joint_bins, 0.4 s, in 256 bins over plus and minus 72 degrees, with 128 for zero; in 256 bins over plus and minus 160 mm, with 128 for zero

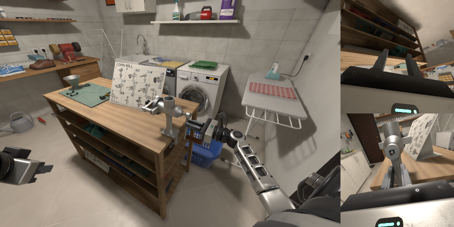R joints -4 24 25 92 108 -52 98, 494 -365 966, 87 49 1, 49 -87 3, 18. L joints 26 3 -7 117 8 -106 -26, 510 177 1007, 60 -10 -79, 51 81 28, 46. Torso joints 459. Base. Head -30 34. Camera 117 -45 1350, 72 -41 -56, -50 -87 0

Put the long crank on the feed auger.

131 128 126 127 126 130 128 0 128 128 128 128 128 128 128 107 128 128 128 128 128 128
